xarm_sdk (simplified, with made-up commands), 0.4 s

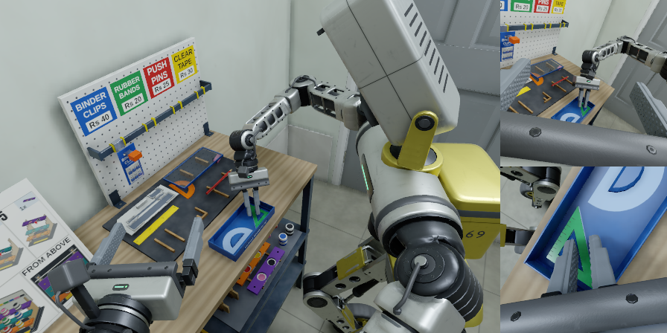R 364 -132 26, -16 49 -86, 96 29 0, 14. L 448 222 363, 5 -100 -7, -99 -6 11, 110. Base. Camera 265 491 712, 12 -76 -63, -99 -11 -5
right.set_servo_cartesian([363.8, -131.8, 25.5, -179.7, -30.9, 107.0])
right.set_gripper_position(109)
left.set_servo_cartesian([448.0, 221.6, 363.0, 123.0, -82.7, -29.7])
left.set_gripper_position(850)
base.move(0.0, 0.0, 0.0)

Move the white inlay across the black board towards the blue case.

right.set_servo_cartesian([379.8, -136.8, 71.8, -180.3, -31.8, 104.8])
left.set_servo_cartesian([447.9, 221.6, 363.0, 123.0, -82.7, -29.7])
base.move(-0.1, 0.0, 0.0)
